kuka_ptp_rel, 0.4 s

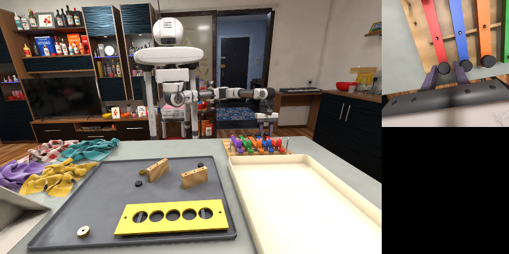R joints -106 89 85 95 86 87 25, 554 449 43, 16 -4 -99, -25 -97 0, 38. Torso joints 555. Base. Camera 1324 -145 411, -92 21 -33, 23 97 -4

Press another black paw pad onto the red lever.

PTP_REL {A1 1.11, A2 0.89, A3 0.68, A4 -0.66, A5 0.22, A6 1.00, A7 -0.51}
GRIP(35.4)
